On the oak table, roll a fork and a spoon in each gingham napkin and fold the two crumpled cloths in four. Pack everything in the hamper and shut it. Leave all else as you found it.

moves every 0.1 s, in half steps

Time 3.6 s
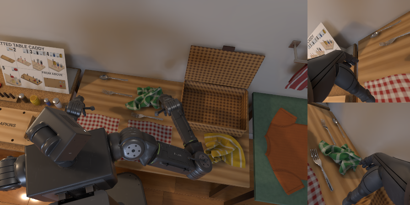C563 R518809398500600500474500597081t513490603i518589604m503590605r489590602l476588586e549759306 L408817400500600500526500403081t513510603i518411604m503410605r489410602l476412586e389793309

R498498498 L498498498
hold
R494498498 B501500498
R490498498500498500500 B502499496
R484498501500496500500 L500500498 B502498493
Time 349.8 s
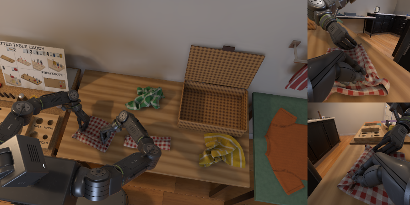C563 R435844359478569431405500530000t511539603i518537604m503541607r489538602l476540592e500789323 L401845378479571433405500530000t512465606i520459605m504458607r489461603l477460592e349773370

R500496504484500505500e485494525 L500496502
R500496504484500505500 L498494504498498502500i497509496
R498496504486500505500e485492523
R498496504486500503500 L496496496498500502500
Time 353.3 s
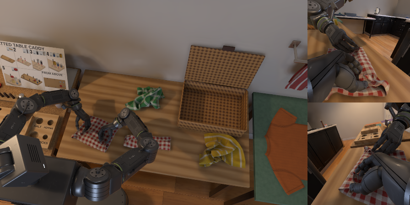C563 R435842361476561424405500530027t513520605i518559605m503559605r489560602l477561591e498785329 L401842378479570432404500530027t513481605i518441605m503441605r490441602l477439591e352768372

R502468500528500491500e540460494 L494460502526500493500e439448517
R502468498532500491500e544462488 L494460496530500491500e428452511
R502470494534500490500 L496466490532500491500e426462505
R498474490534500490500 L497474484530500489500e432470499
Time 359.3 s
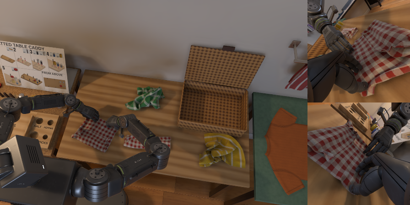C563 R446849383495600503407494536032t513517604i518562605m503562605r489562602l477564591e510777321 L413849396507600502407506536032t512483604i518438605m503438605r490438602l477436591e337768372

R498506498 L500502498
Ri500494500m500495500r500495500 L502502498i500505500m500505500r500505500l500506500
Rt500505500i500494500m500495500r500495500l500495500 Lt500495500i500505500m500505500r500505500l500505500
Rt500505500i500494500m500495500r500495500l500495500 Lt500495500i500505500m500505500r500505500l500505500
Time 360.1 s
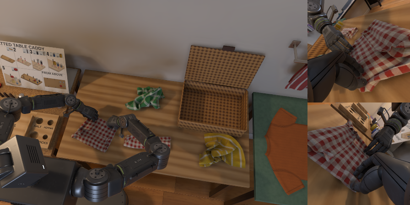C563 R446849383495600503407494536013t512523605i518549606m503550605r489550602l476551592e510777321 L413849396506600502407505536012t512474605i518450605m503450606r490450602l476449591e337768372

Rt500506500i500494500m500495500r500494500l500495500 Lt500494500i500506500m500506500r500505500l501505500
Rt501507500i500494499m500495500r500494500l500495500 Lt501494500i500506500m500506500r500505500l501505500
Rt501507500i500493499m500494500r500494500l500495500 Lt501494500i500506500m500506500r500505500l500505500
Rt501507499i500494498m500494499r500494500l501495500 Lt501494500i500506499m500506500r500506500l500505500
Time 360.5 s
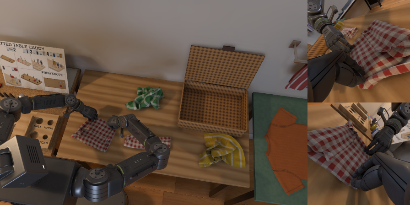C563 R446849383494600503407494536001t512529605i518542605m503544606r489543603l476545592e510777321 L413849396507600502407506536000t513468605i518456606m503457606r489456602l477455592e337768372

Rt501507500m500494500l501495500 Lt500494499i500506498m500505499r500506500l500505500
Lt500493499
Rt502514495i499494497m501497498 Lt500492499i499502499
Rt503526489i498488494m501493496 Lt501486495i498507497m501504498
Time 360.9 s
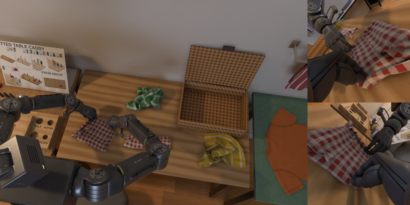C563 R446849383494600503407494536000t512531606i518539604m503539606r489539603l477540592e510777321 L413849396507600502407506536000t512467606i519459605m503459606r489461603l477460592e337768371

Rt505534482i497484491m501491494 Lt503476488i498513494m501508496
Rt505530484m501491496 Lt504467482i497519491m501511494
Rt505526486
Ri497487493 Lt505470484
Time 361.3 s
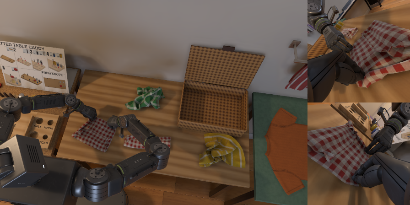C563 R446850383494600503407493536000t511540603i518536603m503538605r489539603l477540592e510777321 L413849396507600502407506536000t511462604i518460605m504459606r489462602l477460592e337768372

R498504498
L500504498
R496504500
L502502498
L502502498i497515492
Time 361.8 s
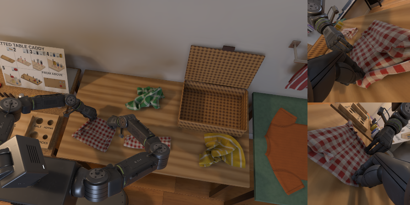C563 R445850383494600503407493536000t511540603i518537604m503537605r489539603l477540592e510777321 L414849396507600502407506536000t511460604i518462604m504459607r489462602l477460592e337768372

R496504500 L502502498
L502502498
L502502496
R496504498
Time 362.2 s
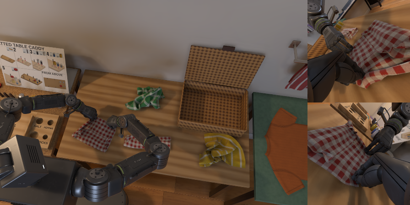C563 R445850383494600503407493536000t511540603i518537604m503537605r489539603l477540592e510777321 L414849395507600502407506536000t512460604i518462604m504458607r489462602l477460592e338768372

R496504498 L502502498
R494504498 L502502498
L502502498
R494504498
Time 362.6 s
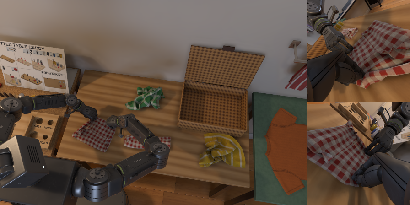C563 R445850383494600503407494536000t511540603i518537604m503537605r489539603l477540592e510777321 L414849395507600502407506536000t512460604i518462604m504458607r489462602l477460592e338768372

L502502498
hold
hold
R498504498
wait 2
R498496496502500500500 L498496496502500498500
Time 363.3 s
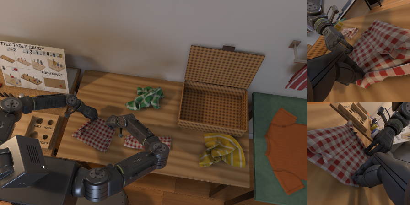C563 R444850384494600503407494536000t511540603i518537604m503537604r489539603l477540592e510778322 L415849395507600502407506536000t512460604i518462604m504458607r489462602l477460592e338768372

R496490494504500498500 L496488492504500498500
R496480490508500496500 L496478490508500498500
R495470488510500496500 L495468488512500495500
R495462486512500495500 L493462486514500495500
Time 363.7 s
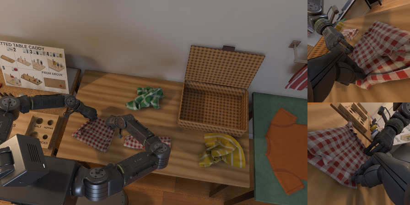C563 R444848383496600506407494536000t511541603i518537604m503538605r489539603l477540592e511776321 L414847395508600505407506536000t511460604i518462604m504458607r489462602l477460592e335765372

R495462486514500495500 L493462484514500495500t505474485
R495462484514500495500 L491462484514500495500e474462505
R495464484514500495500 L491464484514500493500e476462505
R493464482514500495500t501495502i499503501m500501500r500501500l500501500 L491464482514500493500
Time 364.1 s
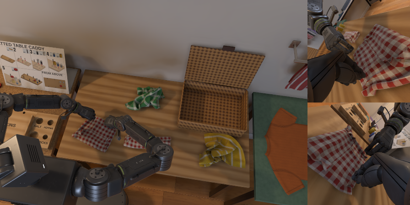C563 R444842381499599514407494536000t511541603i518537604m503538605r489539603l477540592e514773318 L413841393511599513407505537000t510459603i518463604m504459607r489462602l477460592e330759373

R493466480514500493500i499505502m500504500r500504500l500504500 L491466478514500493500
R491468476514500493500t500496501i500504502 L489468476514500495500
R491470474514500493500 L489470474514502495500t502504502i500495502m500500499r500496500l500496500
R489472472514500495500t501497500i501501500 L489470472514502495500
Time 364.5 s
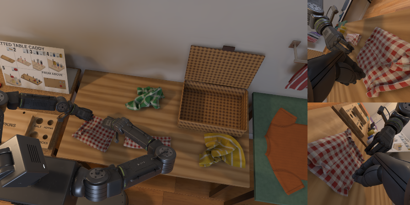C563 R443836378502598521407494535000t511539603i518541605m503542605r489542603l477543592e517772315 L412836390514597521407505537000t511459603i518462604m504458607r489461602l477460592e327752373

R491472472514500495500t501499499i501500500 L489472472512500495500t502504501
R489474472514500495500t501500499 L489472472512500495500r500499500
R491476474512500495500t500500499 L491476472510500496500i500499500
R493480478510500496500 L493480476510502496500t501503500m499501498
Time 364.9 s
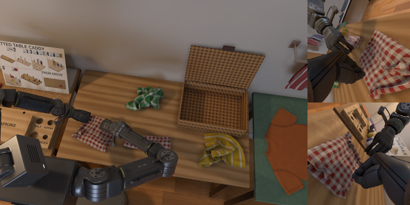C563 R441832374505596528407494535000t511539602i519541605m503542605r489543603l477544592e518772311 L410831386516595528407505538000t510460603i518460605m503457607r489458602l477457592e327742374

R493484484508500498500t500499500m499500500 L493484480508500496500i501498501m499501499
R495490488
Ri501501500 L496494492t501501500i501498501
Rt500499500
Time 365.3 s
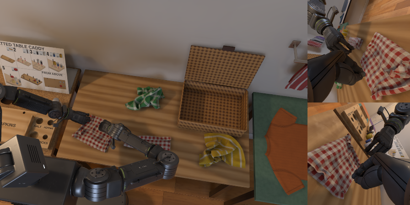C563 R441830372506595532406494535000t511539602i519540605m502541605r489543603l477544592e519772309 L410830384518593531408506538000t510460602i518460605m502457606r489458602l477456592e332734375

hold
Ri500501501 Li501498500
hold
hold
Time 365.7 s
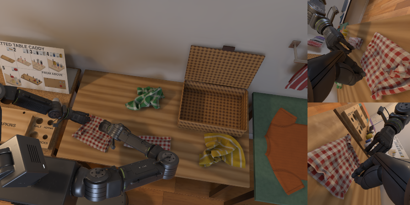C563 R441830372506595532406494535000t511539602i520542605m502541605r489543603l477544592e519772309 L410829384518593531408506538000t510460602i519461604m502457606r489458602l477456592e332734375

Lt500501500i501497501
L500498494
hold
Lt500501500i501497501
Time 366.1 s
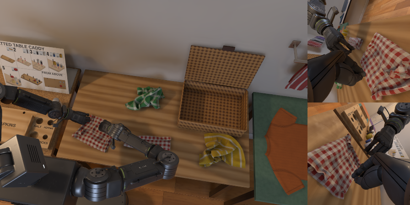C563 R441830372506595532406494535000t511539602i520542605m502541605r489543603l477544592e519772309 L410829384518593531408506538000t510460602i519461605m502457606r489458602l477456592e332734375

hold
hold
Li501498501
R498502502498500500500t499498501i500501501m500502501r500501500l499502500 L504502498498502500500t500503500i502496501m499499500r500498500l500498500
R500508508494500500500t499489502i501508502m500509502r500507500l498509501 L504508504492502502500t499512502i502488503m500491501r499490501l498491501
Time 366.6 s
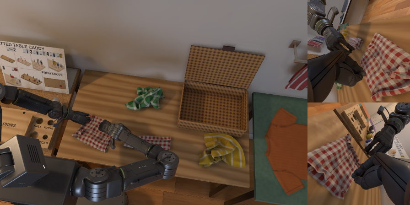C563 R441830372505595531406494535000t511538602i520542606m502542605r489543603l477545592e519772310 L410830384518594530408506538000t510461602i520459605m502456606r489457602l477456592e332734375

R503514518488500503500t499479502i501518502m499516502r500517501l499515501e491492526 L499516518488500507500t499523502i502479503m499482502r500482500l499483501e433608483
R503520526482500503500t500478501i500520500m500516500r500520500l500515500 L491522532482498509500t500524501i500479501m500484500l500481500
R503526530478500503500i500512499m501511499r500513499 L490526540478498511500t501516500i499487500m501488499r501492499l502490500
R506528534478500505500t501493500i499508498m501508499r500506499l501507499 L494528540476500511500i499492499m501493498r500493500l501493499
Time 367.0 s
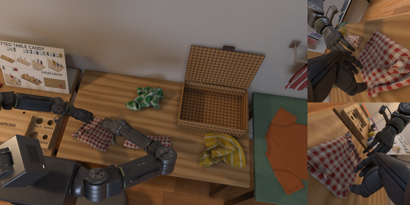C563 R441834376504598522407496535030t510516604i520559606m502559606r489562602l476560592e517771314 L409833389513597521407505537034t510485603i521438607m502439606r490441602l477438592e323750372

R506528534476500505500i499505498m501505499l501505500 L498528538474500511500t501502501i498497499m501496499r500495500
R508528534476500505500 L500528536476500511500t501500501
R506528534476500505500t501500501i499501500 L500528536474500511500i498500499
R506530534476500505500i499500500 L500530536474500511500t501499500
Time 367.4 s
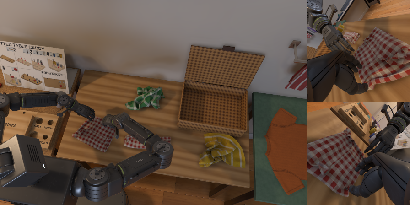C563 R443839382501600509407498536035t511515604i519563606m503563605r489562602l477565592e514772320 L409838395507600507407504537037t511485604i519436606m503436606r489436602l476435592e327759372

R503532530480500503500t502501500i499499500m501500500 L499532530478500509500
R503536522486502503500t501501500 L501538520t502499500i499501499m501501499
R501538512 L500540510
R500538504 L500542502
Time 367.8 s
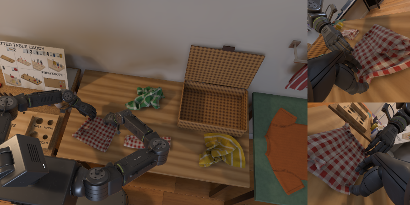C563 R443845385499600501407499536034t512516604i518562605m504563605r489562602l477565592e510774324 L409844398503600499407504537035t513484604i518437605m504437605r489436602l476435592e334765372

R498534500 L498536500
R500528498500500500500 L498530498e516516497
R498520498 L500520500
L500512498
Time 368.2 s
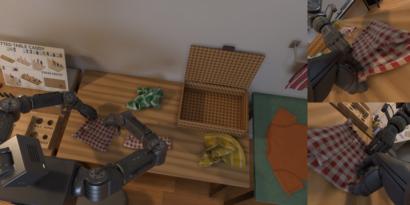C563 R443850385499600500407499536034t512516604i518562605m504563605r489562602l477565592e508777325 L409849398503600499407504537035t513484604i517437605m504437605r489436602l476435592e336768371

hold
R500502498
Rt500501500
Rm499500500
Rt500503500i500497500m499497500r500497500l500499500 Lt500498500i500502500m500502500r500503500l501503500
Rt500505500i500495500m500495500r500495500l500497500 Lt500496500i500504500m500504500r500505500l501505500
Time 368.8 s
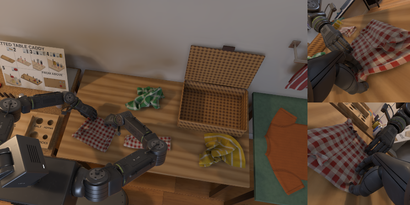C563 R443850385499600500407499536033t512516604i518562605m503562605r489562602l477565592e508777325 L409849398503600499407503537034t513484604i517437605m504437605r489436602l476435592e337769371

R498502500r500495500 L500500498r500505500l500505500
Rt500505500i500495500m500495500r500495500l500497500 Li500504500m500504500r500505500l500505500
R496502500t500505500i500495500m500495500r500495500l500497500 L502500498t500496500i500503500m500504500r500506500l500505500
Ri500495500m500495500r500495500l500496500 Lt500496500i500504500m500504500r500506500l500505500
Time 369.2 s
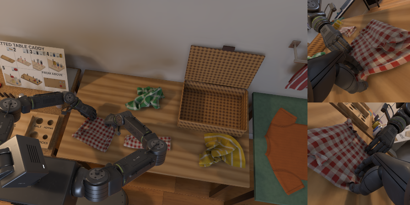C563 R443850385499600500407499536024t512519605i518556605m503556605r489555602l477561592e508777325 L409849398503600499407503537027t513482604i517442605m504442605r489443602l477442592e337768371

R496502498t500505500i500495500m500495500r500495500l500496500 L502500498t500496500m500504500r500506500l500505500
R496502498t500506500i500495500m500495500r500495500l500495500 Lt500495500i500504500m500504500r500506500l500505500
R496502500i500494500m500495500r500494500l500495500 L502500496t500495500m500504500r500506500l500505500
R496502500t501506500i500494500m500495500r500494500l500494500 Lt500495500i500504500m500504500r500506500l500505500
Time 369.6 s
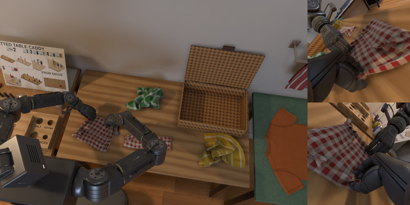C563 R442849385499600500407499536014t512523605i518550606m503550605r489549602l477556592e507777325 L410849398503600499407503537019t513478605i517446605m504447605r489451602l477448592e337769371

R496502500t501507500i500494500m500495500r500494500l500494500 Lt500495500i500504500m500504500r500506500l500505500
Rt501507500i500494500m500495500r500494500l500494500 L502500498t500494500m500504500r500506500l500505500
R496502498t500508499i500493499m500495500r500494500l500494500 Lt500494500i500504501m500504501r500506500l500505500
Rt500508499i500493498m500495500r501494500l500494499 Lt500494499i500504500m500504500r500506499l500505500
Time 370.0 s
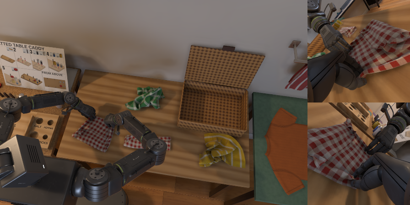C563 R442849386499600500407499536003t512528605i518544606m503544605r489542603l477548592e507777326 L410849398503600499407503537010t513473605i517450605m504452605r489458603l476454592e337769371

R496502500t500508499m500495500l500494499 L502500498t500494500i500505500m500505500l500506500
R496502500m500495500l500494500 Lt500494500i500506500m500505500
R496502500t500507500i499497499 Lt500495500i500505500m500505500r500501500l501503500
Rt502515495i498494498m500497498l501497500 Lt500494500i500506499m500505500
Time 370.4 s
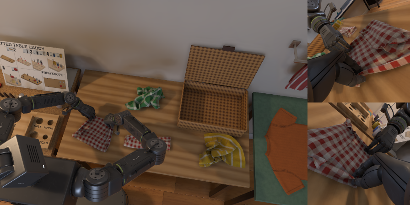C563 R442849386499600500407499536000t512530606i519542605m503540606r490538603l476541592e507777326 L410849398503600499407503537000t512468605i518456606m504457606r489462602l476459592e337769371

Rt503527489i497487495m501493496 Lt500493500i500506498m500505500
Rt505535481i497481490m502490494 Lt500492499
Ri497481491 Lt501490497i499506498m500503498
Rt505532483i495483491 Lt502477492i498512495m500507496
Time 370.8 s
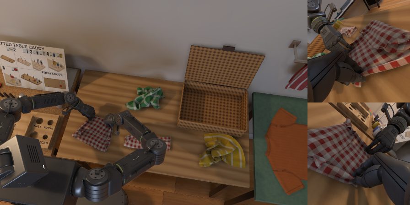C563 R441849386499600500407499536000t511534605i519542606m502539605r490538603l477540592e507778326 L410849398503600499407503537000t512468606i518457606m503459607r489462602l477460592e337768371

R498502498i496481491 Lt504467484i498518491m501510494
L500502498t505464482i498520490m501511494
L500500498
R498498496502500500500 L498496496
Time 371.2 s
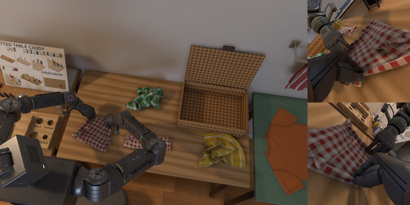C563 R441849386499600501407499536000t511534605i519542605m502539605r490538602l477540592e507778326 L410849398503600499407504537000t512466606i518458606m504459606r489462602l477460592e337769371

R498492494504500498500 L496492494502500500500
R496486492 L496486490504500500500
R496480490506500498500 L495480488506500498500
R495478488508500498500 L495478486508500498500
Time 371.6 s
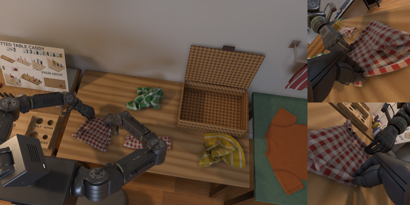C563 R441848385500600502407499536000t511534605i519542605m502539606r490538602l477540592e508777325 L410848397504600501407503537000t512466606i519458605m505459607r489462602l477460592e335767372

R495476486508500498500e512484495 L495476488508500498500
R495476486508500498500 L495478488508500498500
R495478488508500498500 L495478488508500498500
R496478490 L495480488
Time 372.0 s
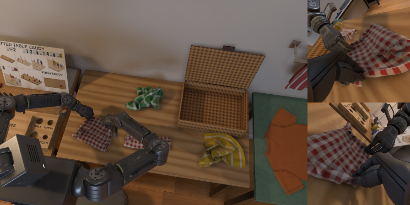C563 R441844384502600507407499536000t511534605i519542605m502539606r490538602l477540592e510774324 L409844395505600505407503537000t512466606i519458605m505459607r489462602l477460592e332764372

R496480490506500500500 L496482490506500500500
R496484492 L498484492506500500500
R496488492504500500500 L498488494
R498492494 L498492494
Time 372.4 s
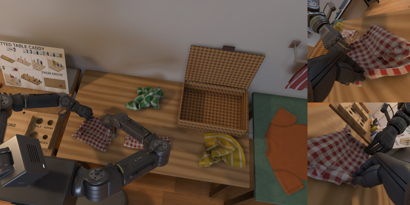C563 R440842383502600510407498536000t511534605i519542605m502539606r490538602l477540592e511773323 L409842394505600508407502537000t512466606i519458605m505459607r489462602l477460592e330761372

hold
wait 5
L498498500
hold
hold
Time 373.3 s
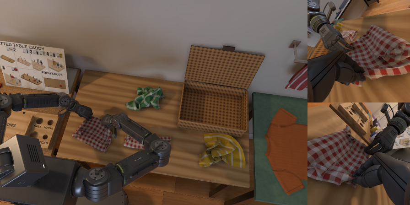C563 R440841382502599510407498536000t511534605i519542605m502539606r490538602l477540592e512773323 L409841394505599509407502537000t512466606i519458605m505459607r489462602l477460592e329761372

hold
hold
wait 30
R498492492504500498500 L498492492504500498500
R495484484508500496500 L493484484508500498500
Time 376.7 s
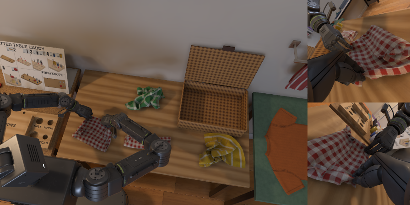C563 R440841382502599511407498536000t511534605i519542605m502539606r490538602l477540592e512773322 L409841394506599510407502537000t512466606i519458605m505459607r489462602l477460592e329760372

R491472474514500493500 L489472476514500495500
R489466468518500493500 L487464471516500493500i496518491e468454499
R488462462520500493500 L484462467518500493500e468446499
R488464460520500493500 L484462465518500493500e472442499
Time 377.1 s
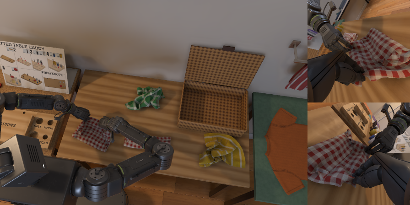C563 R438836378506598520407499536000t511534605i519542605m502539606r490538602l477540592e514773319 L407836390509598519407501537000t512466606i519458605m505459607r489462602l477460592e324754372

R488466458520500493500 L482464463520500493500e474444497
R486468457520500493500 L482466459520500491500e472454493
R486472453520500491500 L482470455520500491500e463468488
R484474451522500491500 L482474449520502491500e449506476
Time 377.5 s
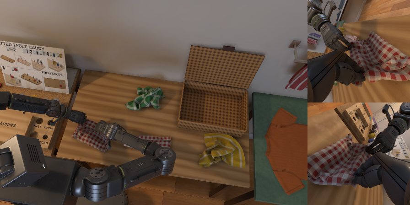C563 R437831371510595531407499536000t511534605i519542606m502539606r490538602l477540592e516773314 L404831385513595529407501537000t512466606i519459605m505459607r489462602l477460592e320746371

R484478451522500491500 L482478447520502491500e430536463
R484484449522500491500 L480482449522500491500e426558453
R484490449524500491500 L478488451524500491500e428564447
R484496447524500491500 L478494451526500489500e433566443
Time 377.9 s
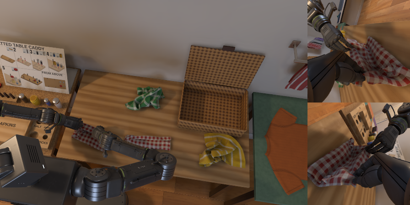C563 R434828364515589542407499535000t511535605i519542606m502540606r490538602l477540592e517776309 L401828377518590540407501538000t512466606i519459605m505458607r489462602l477460592e308753365

R484502447524500491500 L478500451526500491500
R484506447524500491500 L478506451526500491500
R484512447524500491500 L478512453524498491500
R484516449524500491500 L478518453524498491500
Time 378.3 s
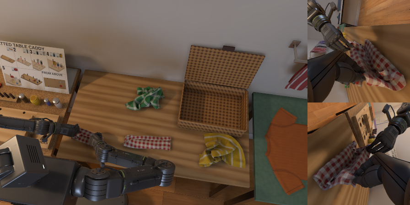C563 R432829356519582553406499535000t511535605i519542606m502540606r490538602l477540592e516782303 L398829369522583551407501538000t512466606i519458605m505458607r489462602l477460592e299763355

R484522451524500491500 L480522455524500491500
R484526453524500491500 L480526455526500491500
R486532457524500491500 L482532459526500491500
R486536459524500491500 L482536461526500491500
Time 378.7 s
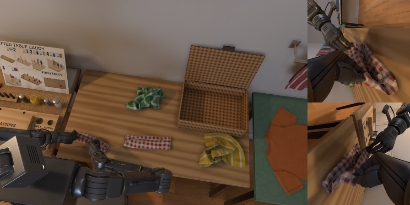C563 R429833349523574563406499535000t511535605i519542606m502540606r490538602l477540592e513788297 L395833363526574562407501537000t512466606i519458605m505458607r489462602l477460592e294772345

R488538462526500491500 L484540463526500489500
R488542464526500491500e478530465 L486542467526500489500
R491542468524500491500 L489542470526500491500
R493542474524500491500 L491542476524500493500
